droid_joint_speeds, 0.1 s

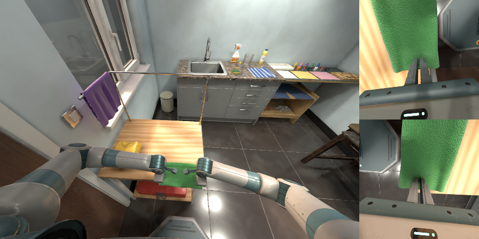R joints 32 29 -77 114 29 -91 -13, 418 -93 823, 14 0 -99, 99 0 14, 8. L joints 48 35 -97 116 36 -79 -1, 419 130 822, 15 0 -99, -99 0 -15, 7. Torso joints 902. Base. Head 4 45. Camera 135 6 1629, 70 5 -71, 7 -100 0

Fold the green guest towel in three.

[-0.01, 0.02, 0.00, 0.13, -0.08, -0.07, 0.09, 0.91, 0.01, 0.04, 0.01, 0.12, -0.03, -0.06, 0.04, 0.91, 0.000, 0.000, 0.000, 0.00, 0.00, 0.00]
